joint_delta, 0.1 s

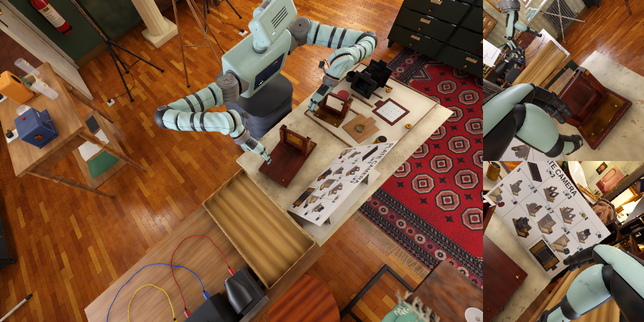R joints 111 120 -74 130 -103 74 -170, 459 -342 253, 0 0 -100, 98 17 0, 81, tips 13 -10 103, 18 89 104, 3 90 105. L joints 93 48 -44 114 122 -91 27, 453 -4 222, 0 -1 -100, -7 100 -1, 26, tips 13 -20 104, 20 -58 106, 5 -59 105. Torso joints 110. Base. Camera 802 -523 1037, -43 13 -89, 64 74 -20

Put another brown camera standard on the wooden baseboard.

R498499498501498497502500 L453582538535550491466499t500501500i500501499m500500500 T501
